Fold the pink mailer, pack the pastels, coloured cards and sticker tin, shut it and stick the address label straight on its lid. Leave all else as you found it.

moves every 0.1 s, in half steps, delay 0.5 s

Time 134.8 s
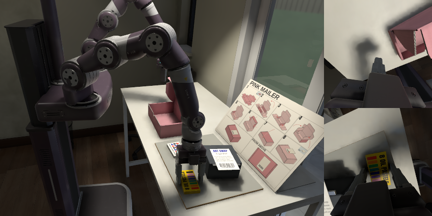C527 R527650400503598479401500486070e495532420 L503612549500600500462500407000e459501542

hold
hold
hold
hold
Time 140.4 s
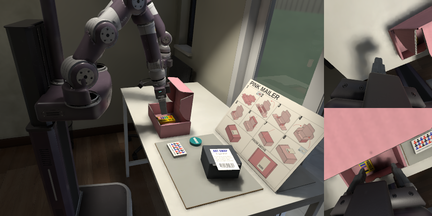C527 R505627490521598500496500400075e470508474 L503612549500600500462500407000e459501542

R533514405497574499500
R536534421497566499503
R526554443497548499500
R510560463497528499500e551550487 Le502502499
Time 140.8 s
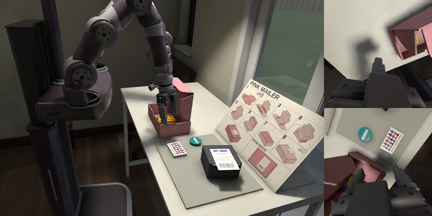C527 R511627467516598489441501419082e475507463 L503612549500600500462500407000e459501542

R500540480499512498500
R498514494499504498500
hold
hold
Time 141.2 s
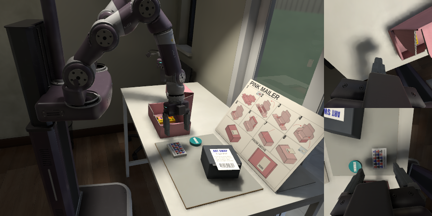C527 R518632448508598482409500458085e483512453 L503612549500600500462500407000e459501542

hold
hold
R500498500
R500498500
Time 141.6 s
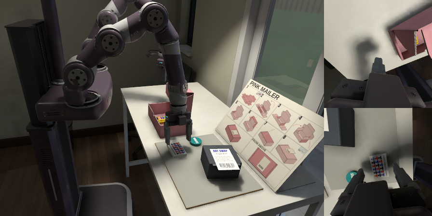C527 R519639445507598480406500467085e490519451 L503612549500600500462500407000e459501542

hold
hold
R493514503500500500494
R489530505
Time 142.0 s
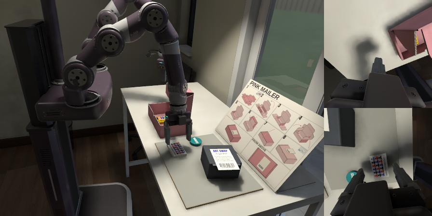C527 R519639445507598480406500466085e490519451 L503612549500600500462500407000e459501542

R493540503
R497540503502500499492
R498530501
R497518499
R497508499
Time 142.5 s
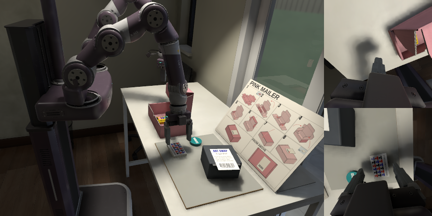C527 R519641445507598480406500466079e490520452 L503612549500600500462500407000e459501542

hold
hold
R498498501500500500471
hold
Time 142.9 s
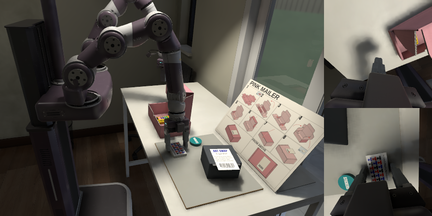C527 R518649446507598481406500467071e494526453 L503612549500600500462500407000e459501542

hold
hold
hold
hold
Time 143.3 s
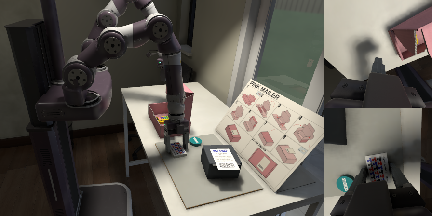C527 R518650446507598481406500467071e494527453 L503612549500600500462500407000e459501542

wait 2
R499462498499486498500
R499424498499468498500
R496400502498454501500
R492394506499446503500
R488424523499438503500
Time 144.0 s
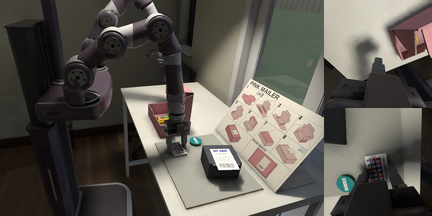C527 R518650446507598481406500466057e494527453 L503612549500600500462500407000e459501542

R482462540501432502500
R479488557501428502500
R475500569500428500500
R475504583500428500500
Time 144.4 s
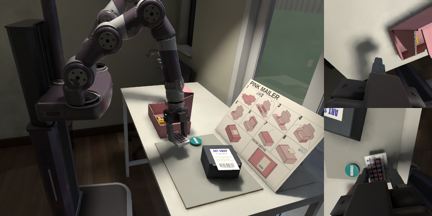C527 R518633446513598483418500443057e487515451 L503612549500600500462500407000e459501542

R471504591501428502500
R473504594501428502500
R478510595503432501500
R496538587503448501500
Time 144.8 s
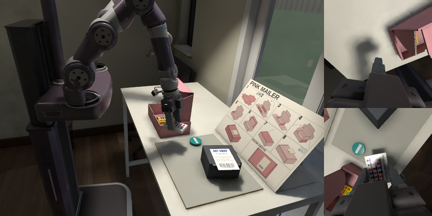C527 R515626456519598490456500410057e478506453 L503612549500600500462500407000e459501542

R515564574502466499500
R519578549502482499500
R511578521
R504564505
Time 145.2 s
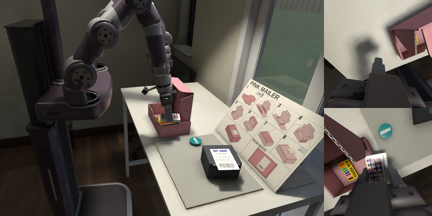C527 R510627475521598501508499400057e475506462 L503612549500600500462500407000e459501542

R500542500
R499524498
R499514498
R499506498
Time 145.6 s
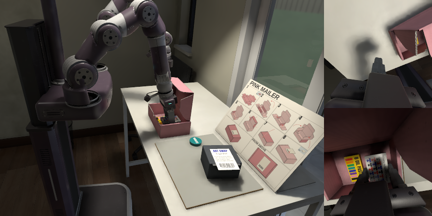C527 R512641489519598505530499405057e480518472 L503612549500600500462500407000e459501542

R497502499
R497498499500500500512
R497498499
hold
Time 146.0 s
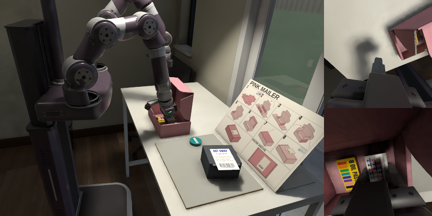C527 R512650489520598506530500405057e481528473 L503612549500600500462500407000e459501542

hold
hold
hold
hold
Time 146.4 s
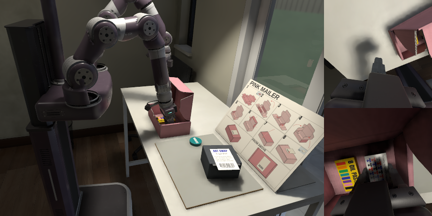C527 R512651489520598506530500405068e481529473 L503612549500600500462500407000e459501542

hold
hold
R497498497
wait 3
R495466498
R489430496
R480408485
R473404468500500500503
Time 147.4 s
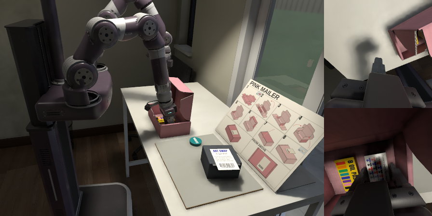C527 R512651489520598506530500405069e481529473 L503612549500600500462500407000e459501542

R483430435500504500500
R498460405498508501503
R513480388499512503500
R518492390501512502500
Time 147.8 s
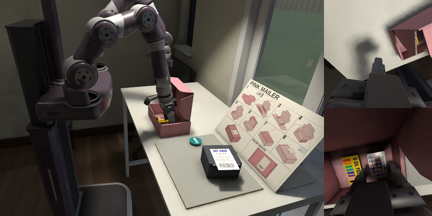C527 R511641488520598506530500405069e479522472 L503612549500600500462500407000e459501542

R511498430498508501500
R503498477
hold
hold
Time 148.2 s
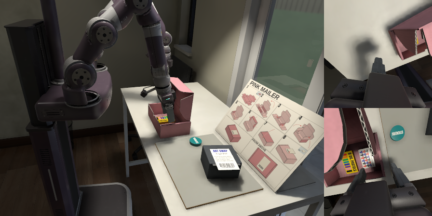C527 R510627473521598506526500403074e475507462 L503612549500600500462500407000e459501542

hold
hold
hold
hold
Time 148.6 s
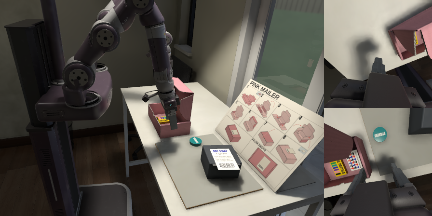C527 R512627461521598505522500402074e477505453 L503612549500600500462500407000e459501542

Re494504496
R496498500503500501500e497502499
Re482508493
Re473512492
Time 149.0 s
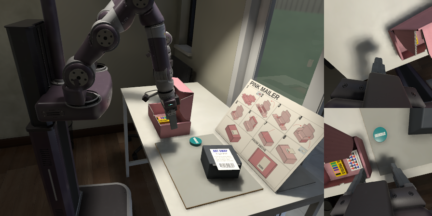C527 R512627461521598504521500402074e477505453 L503612549500600500462500407000e459501542

R505498496500502500503e499504498
R529496477500508500500e475522478 Le500500500
R556494463500512500504e489528470
R582496489503516501500e512534486
R593498523501516502500e536536513
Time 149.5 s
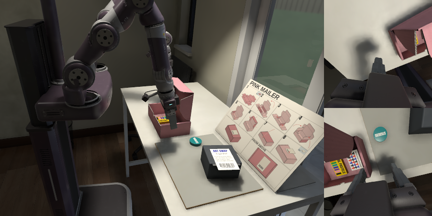C527 R512627461521598505521500402074e477505453 L503612549500600500462500407000e459501542

R590520531498514501500e551548522
R576544520499510498503e557562517
R551558502499508498500e549564507 Le500498500
R525558487
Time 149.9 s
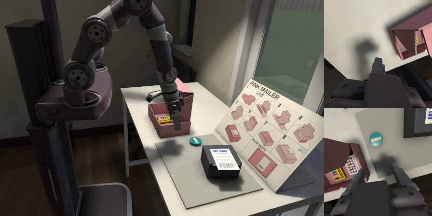C527 R519626457521598503516499401081e476508449 L503612549500600500462500407000e459501542

R508538488
hold
hold
hold
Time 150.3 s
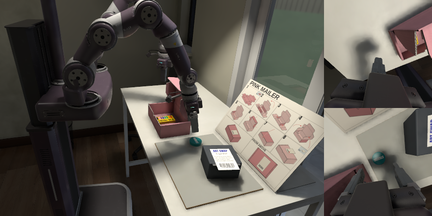C527 R538631462520598501506500400084e486518452 L503612549500600500462500407000e459501542

hold
R496514502500500500494
R494530502
R496540502
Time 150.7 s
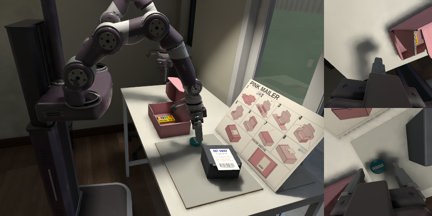C527 R542639460521598501504500400084e491526452 L503612549500600500462500407000e459501542

R498540501500500500492
R496532500
R497518499
R497508499
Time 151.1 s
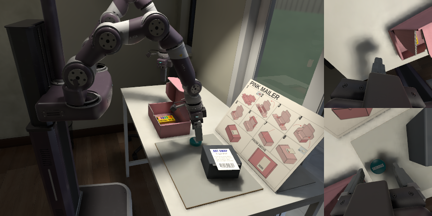C527 R541640461521598501504500400080e491527452 L503612549500600500462500407000e459501542

hold
R498498501
R498498501502500499471
hold
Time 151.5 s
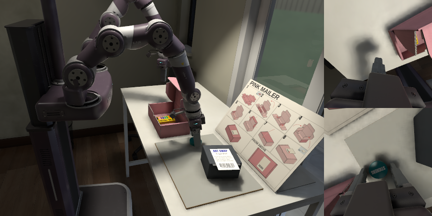C527 R541649461520598501504500400070e494533453 L503612549500600500462500407000e459501542

hold
hold
hold
hold
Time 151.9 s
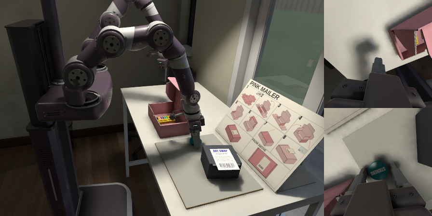C527 R541650461520598501504500400070e495534453 L503612549500600500462500407000e459501542

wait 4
R498496501
hold
R500498500
hold
hold
R497462499
R496422500499498498500
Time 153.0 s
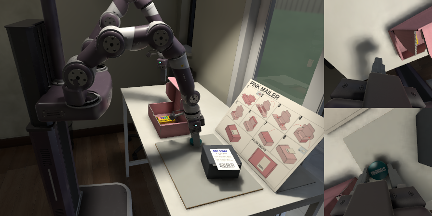C527 R541650461521598501504501400053e495534453 L503612549500600500462500407000e459501542

R491396499498496501500
R479390496498494501500
R442422488501490502500
R405464482501488502500
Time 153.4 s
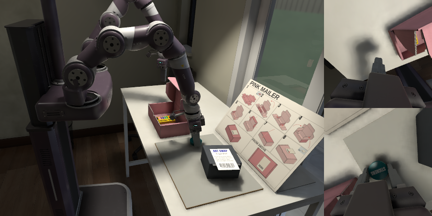C527 R541650461521598501504501400053e495534453 L503612549500600500462500407000e459501542

R384492484501486502500
R384502500499484503500
R413502546499486503500
R442502592499490503500
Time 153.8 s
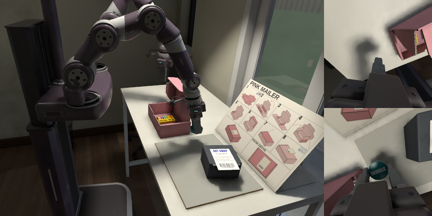C527 R539630461522598501507500400053e486518452 L503612549500600500462500407000e459501542

R458502616500490500500
R462502623502490499500
R462500623503492501500
R465504622503492501500
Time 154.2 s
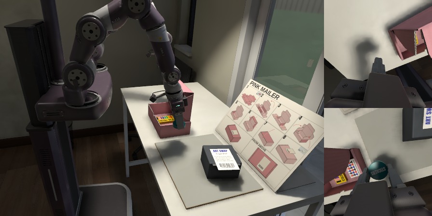C527 R517626458521598504517500402053e474508450 L503612549500600500462500407000e459501542

R481524613503492501500
R497546599503494501500
R509572566
R514584533
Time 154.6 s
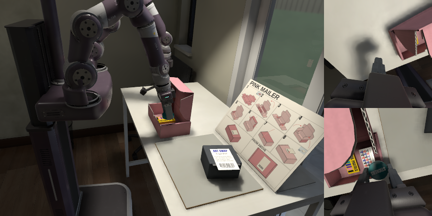C527 R508626480521598504524499403053e467509462 L503612549500600500462500407000e459501542

R509566511
R503538501
R498520496
R497510497
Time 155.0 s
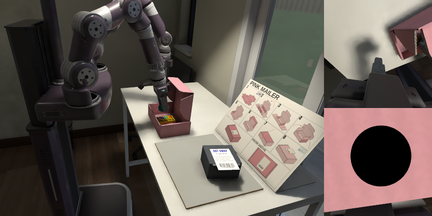C527 R504632504520598505529499404053e466516477 L503612549500600500462500407000e459501542

R497504499
R500500500500500500515
hold
hold
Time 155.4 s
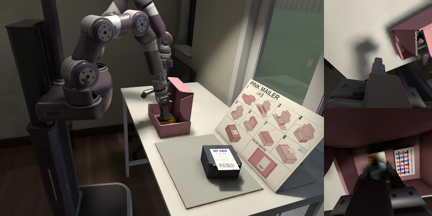C527 R506646509520598506530500404053e471528482 L503612549500600500462500407000e459501542

hold
hold
hold
hold
